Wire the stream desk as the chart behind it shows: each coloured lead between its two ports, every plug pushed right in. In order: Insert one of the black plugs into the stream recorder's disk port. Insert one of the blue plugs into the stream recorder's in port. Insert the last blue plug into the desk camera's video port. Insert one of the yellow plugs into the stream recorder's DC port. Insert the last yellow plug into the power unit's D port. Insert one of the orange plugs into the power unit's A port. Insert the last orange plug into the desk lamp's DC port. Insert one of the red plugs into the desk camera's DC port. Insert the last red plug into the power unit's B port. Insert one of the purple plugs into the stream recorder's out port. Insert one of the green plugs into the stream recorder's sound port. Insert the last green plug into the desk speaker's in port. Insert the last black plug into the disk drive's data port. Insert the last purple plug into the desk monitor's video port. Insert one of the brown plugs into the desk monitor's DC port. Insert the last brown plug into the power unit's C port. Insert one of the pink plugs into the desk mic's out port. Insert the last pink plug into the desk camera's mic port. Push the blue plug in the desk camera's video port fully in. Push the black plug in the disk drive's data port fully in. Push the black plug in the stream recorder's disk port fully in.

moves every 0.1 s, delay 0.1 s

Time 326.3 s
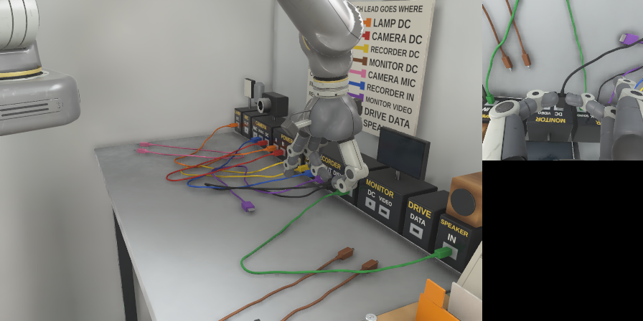C520 R546579428510599509452497588011t500481657i530600675m500515659r470597676e468447395

R526515468499499498500
R525514470499498499500
R523513472
R523514476500499499500
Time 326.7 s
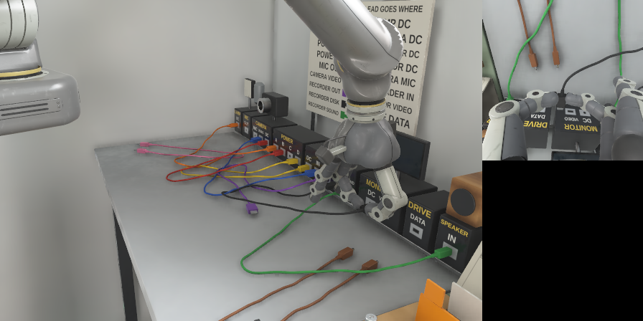C520 R557585415510599508450498587011t500481657i530600675m500515659r470597676e472458389

R522515482
R520515491
R517514500499500499500
R512510504
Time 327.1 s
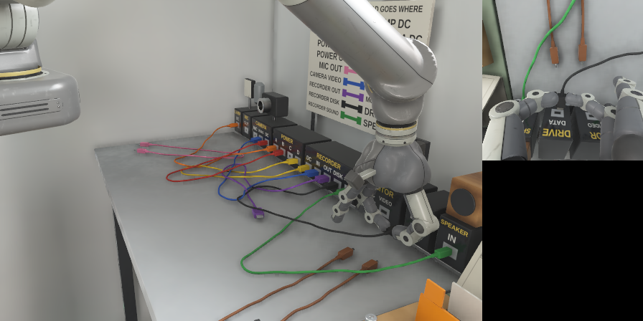C520 R566592410511599509450498586011t500481657i530600675m500515659r470597676e477469389

R507506503
hold
hold
hold
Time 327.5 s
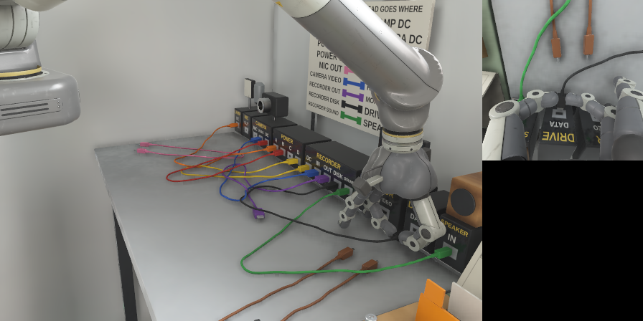C520 R568594411511599508450498586011t500481657i530600675m500515659r470597676e479471391

R502500501500499499500
R504500502
R505500503
R506500503
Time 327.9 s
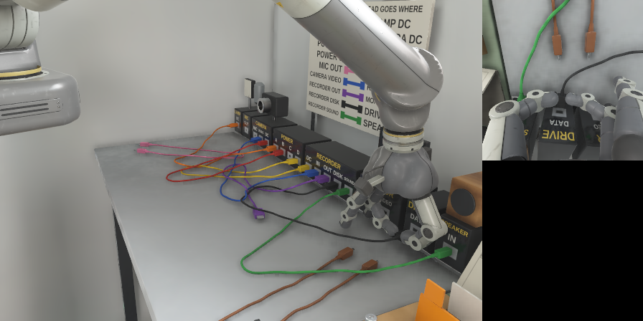C520 R569594411512599508449499586011t500481657i530600675m500515659r470597676e479471391

R506499503
R506499502
R505499502
R505500503
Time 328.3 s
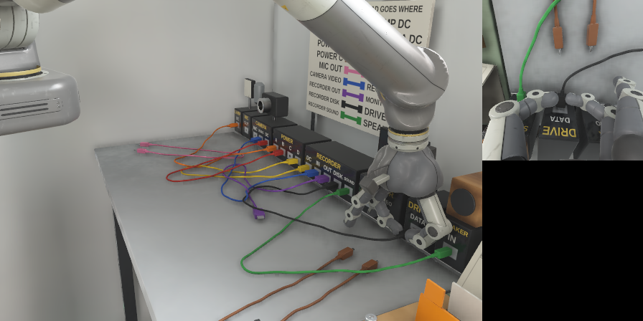C520 R571593412512599508449499586011t500481657i530600675m500515659r470597676e480473392

hold
hold
hold
R504500503500499500500t500512494i500499500m500481489r500499500
R506500503500498500500t500513494m500479488
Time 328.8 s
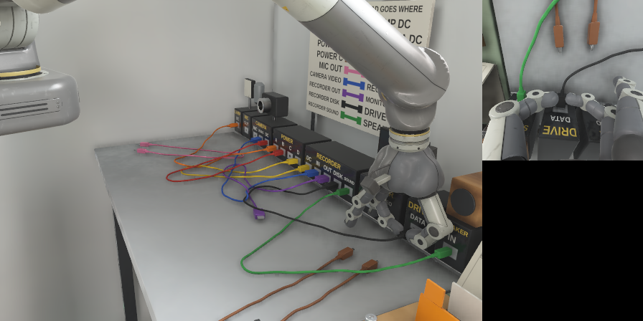C520 R571593412512599508449499586011t500481657i530600675m500515659r470598675e481473393

R507500504500497500500i500499500
R508499505500497500500i500497501r500497501
R507500506500498500500
R507499506500498499500i500497501
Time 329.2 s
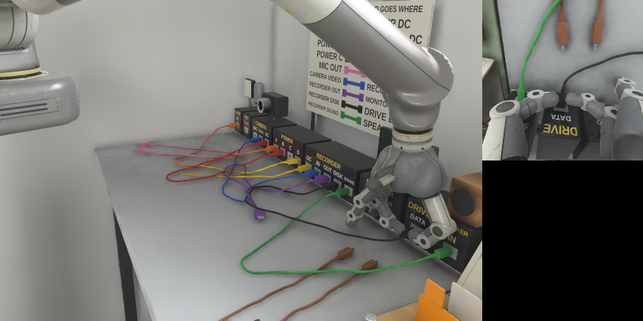C520 R572594412511599509445499584011t500481657i530597675m500515660r470597675e481475393

hold
hold
R506500506
hold
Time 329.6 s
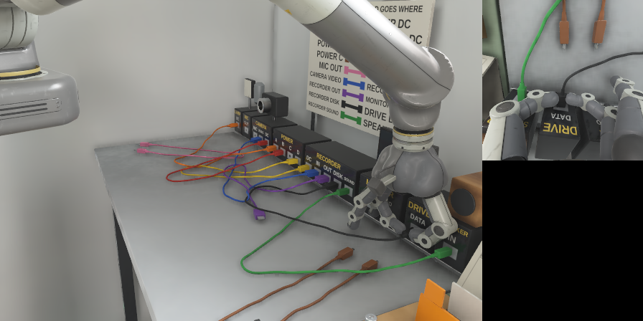C520 R573593412512599509444499583011t500481657i530595676m500515660r470596676e481475393

hold
R503500504
R500500503t500510495m500483491
R499500503t500503498m500494497r500499500
Rt500499500m500501500r500501500
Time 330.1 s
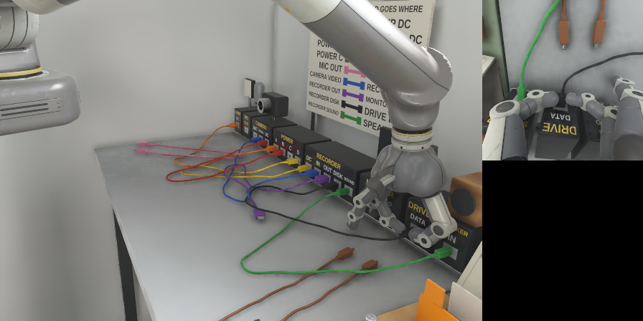C520 R572593412512599509444499583011t500481657i530595676m500515660r470595676e481474392

Rt500498500m500502500r500501500
Rt500497500m500503500
Rt500496500m500503500
hold
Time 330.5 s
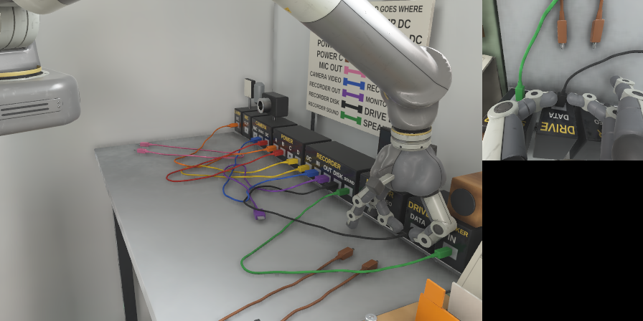C520 R572593413512599509444499583017t500478657i530595676m500518660r470596676e481474393

R500500500500500501500t500498500
Rt500500499
Rt500501500r500500499
hold
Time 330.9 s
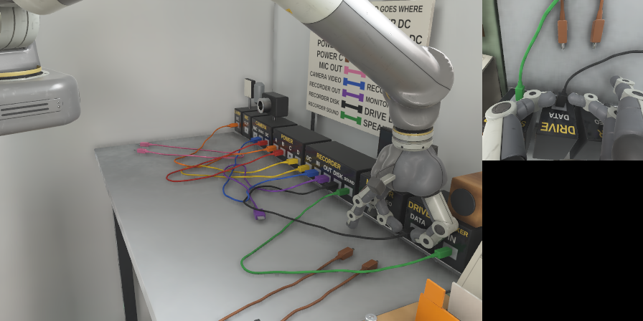C520 R572593413511599509444499583020t500476657i530595676m500520660r470596676e481474393

R499498500
R497495499
R492490496
R486486494500501500500i500513493m500501499r500511495
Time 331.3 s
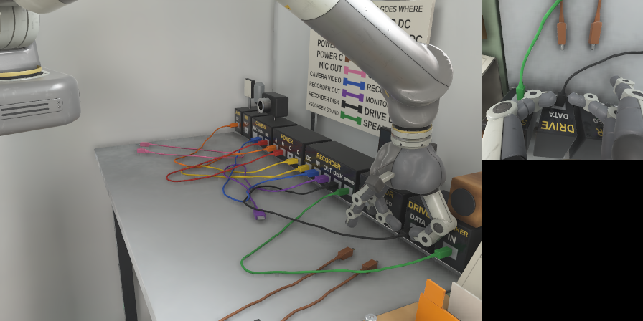C520 R571591412511599509444499583019t500477657i530595676m500520660r470596675e480471392

R477486494500505500500i500517491m500501500r500521489
R470489498500511500500t500498501i500517490m500503500r500521488
R465493508501521500500i500516489r500516489e486462510
R464497517501531501500i500514490e492458531
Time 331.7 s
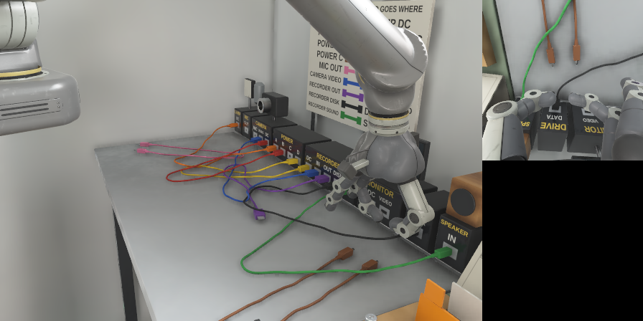C520 R558586412513599507460499592022t500476658i530613666m500522660r470617663e473457392

R465500521500534501500r500505496e495462540
R466500521500534501500i500506495r500505496
R465500520501535501500i500502498r500504496
R464500521501535501500t500498500m500502500
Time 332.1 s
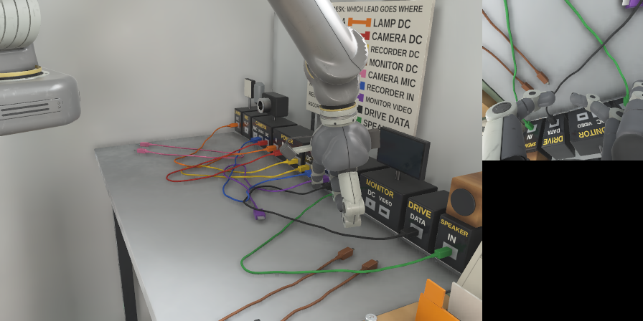C520 R543586421515599501514497599024t500475658i530623658m500523660r470622659e470442409

R464500523500535502500r500503497
R464500523500536502500t500498500m500502500r500503497
R464501522500536501500
R464501521500535500500
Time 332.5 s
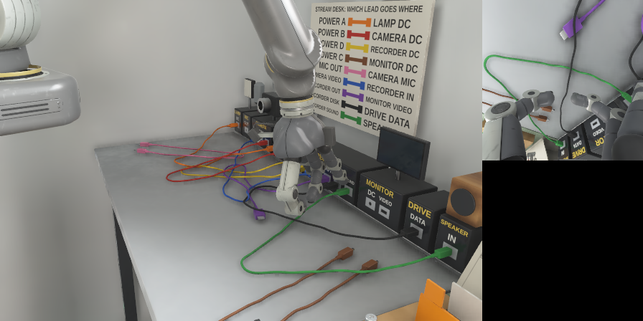C520 R526587431512599494564497577028t500474658i530624657m500525660r470621661e467434429

R465501521501535500500
R466501521501534501500r500503497
R475504515500525501500
R485507509500514501500
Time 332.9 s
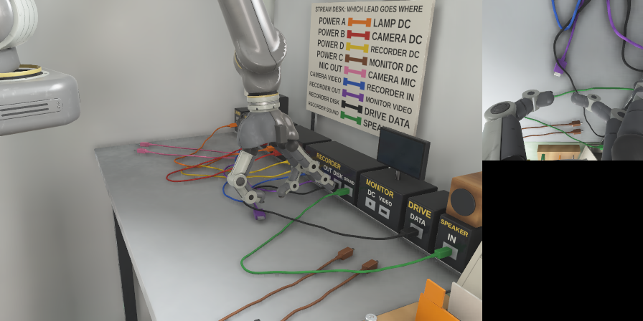C520 R512587439509599490593496537028t500473658i530624657m500525660r470620662e463430445

R494505504500506501500r500503497
hold
Rr500503497
Rr500503497
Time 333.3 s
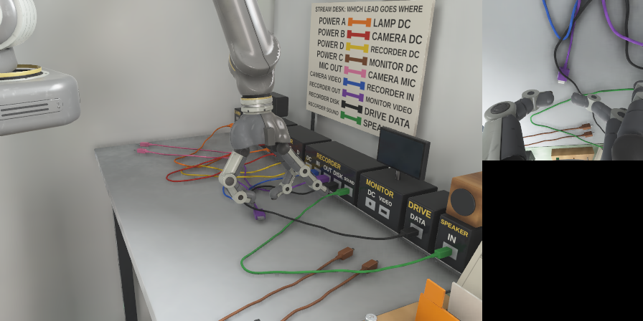C520 R511589440507599489595496532028t500473658i530624657m500525660r470618663e463431447

R500501500r500503497
R499505501500501500500
R499509501500504500500r500505496
R500513501500506500500
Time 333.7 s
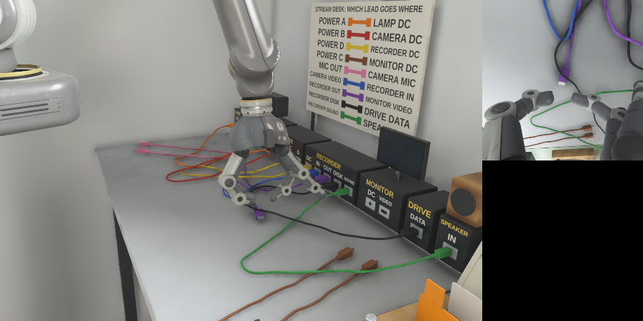C520 R510591441507599489595497530028t500473658i530624657m500525660r470616664e464432448

R500517502500506500500
R499517501500504500500r500505496
R499514501500502500500r500504496
R499509503
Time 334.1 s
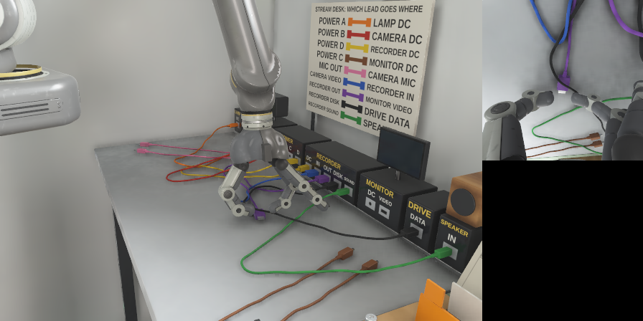C520 R510597441506599489597497523029t500473658i530624657m500525660r470621660e468437450

R499505505r500504496
R499502507r500503497
R499501508
R499500509
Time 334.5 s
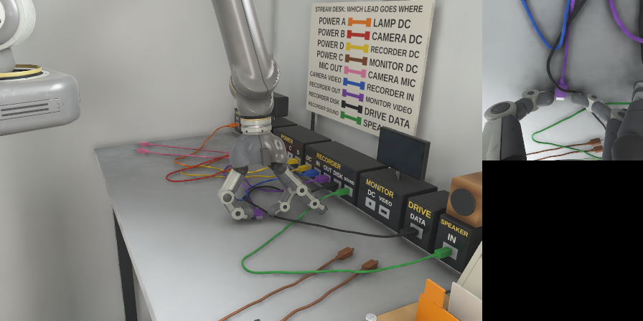C520 R510599444506599489597497523029t500473658i530624657m500525660r470620661e469439453

R498500509r500503497
R498500508
R498500508r500503497
R499500506m500499499r500503497
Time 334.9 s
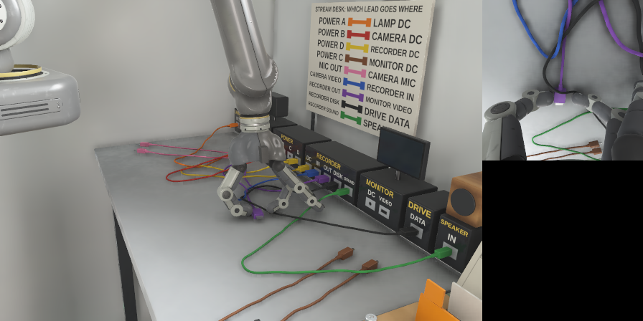C520 R509599447506599489597497523030t500473658i530624657m500526661r470619662e469439455

R500500503r500503497
Rr500503497
Rr500503497
Ri500501499
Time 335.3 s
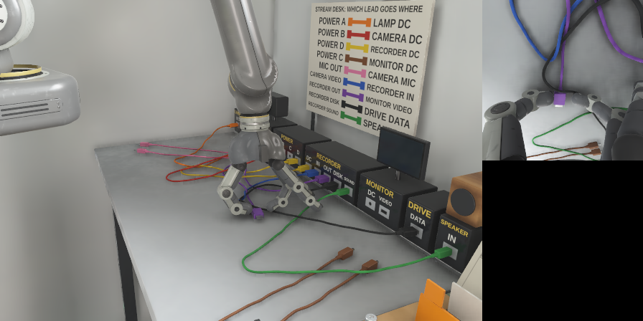C520 R509599448506599489597497523029t500473658i530624657m500525660r470616664e468439456

Rm500499500r500505496
hold
R500501501
R499502501500499500500r500505496
R498503502r500505495
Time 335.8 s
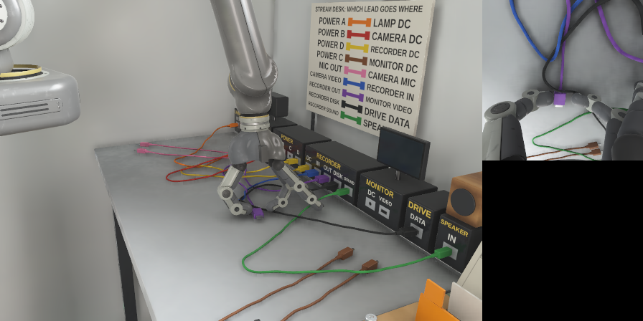C520 R509600448506599489597497523029t500473658i530625657m500525660r470620661e469439456

R497503503500498500500r500504496
R497503503
R497503503500498500500m500498500
hold
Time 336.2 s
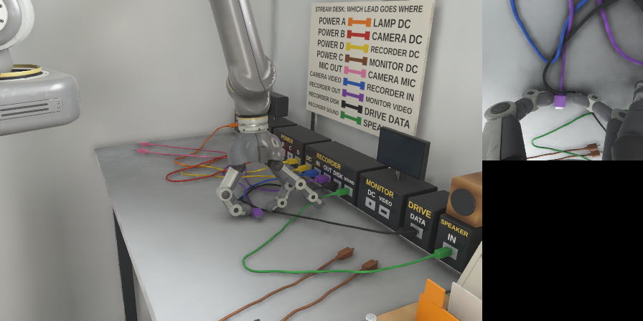C520 R509600449507599489597496525030t500473658i530625656m500526660r470624658e469439456

R498503502t500503500m500500501
Rt500505500
Rm500501501
hold
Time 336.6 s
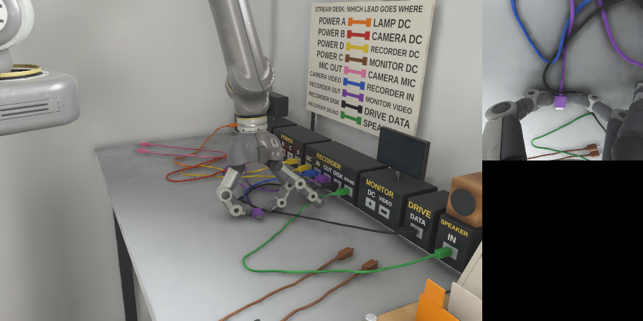C520 R509600449507599489597496525028t500475658i530625656m500526659r470624657e469439456

Rt500499500i500499501m500498500
Rt500501498i500495504m500493498r500496504
Rt500505497i500493506m500487495r500493506
Rt500508495i500493506m500483493r500493506
